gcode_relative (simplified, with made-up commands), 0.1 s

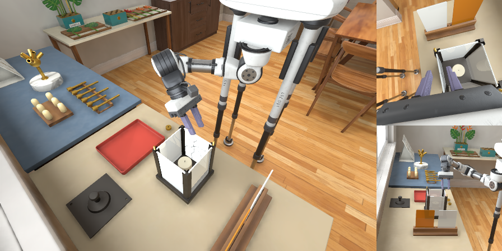R 646 5 221, 1 53 -85, 100 -3 0, 35. Base. Camera 995 247 662, -55 -43 -71, -61 79 -1

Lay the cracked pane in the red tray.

G91 G1 X-0.2 Y4.1 Z-9.0
